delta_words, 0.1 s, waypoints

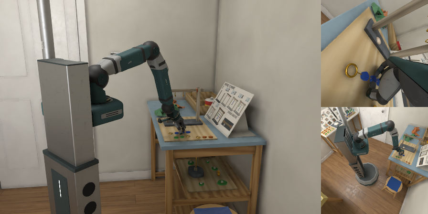R 145 641 1649, 39 91 -12, 30 0 95, 7, tips 17 31 106, 18 63 107, 6 43 68. Base. Camera 648, 0 27 96, 100 0 0

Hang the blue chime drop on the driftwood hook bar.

R up 15 tipaway 0 close 7t501509496i502490496m500500497 B500500500
